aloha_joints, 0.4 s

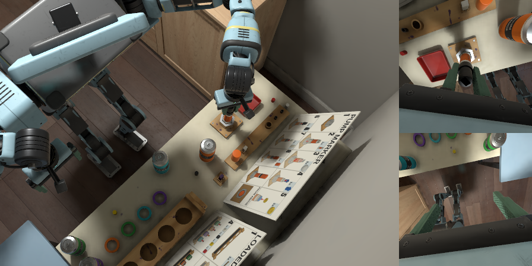R joints 24 131 36 124 139 -86 48, 333 -276 281, 0 0 -100, 0 -100 0, 110. L joints 136 46 -102 102 103 -88 22, 514 236 119, 0 -1 -100, -54 -84 1, 28. Torso joints 384. Base. Camera 765 -255 1328, -21 28 -94, 74 67 3
[2.382, 0.804, -1.772, 1.773, 1.791, -1.541, 0.377, 0.26, 0.420, 2.293, 0.621, 2.165, 2.426, -1.509, 0.833, 1.00, 0.384, 0.000, 0.000, 0.000]

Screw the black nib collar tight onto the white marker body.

[2.344, 0.804, -1.722, 1.774, 1.762, -1.577, -0.518, 0.16, 0.420, 2.293, 0.622, 2.166, 2.426, -1.508, 0.834, 1.00, 0.384, 0.000, 0.000, 0.000]
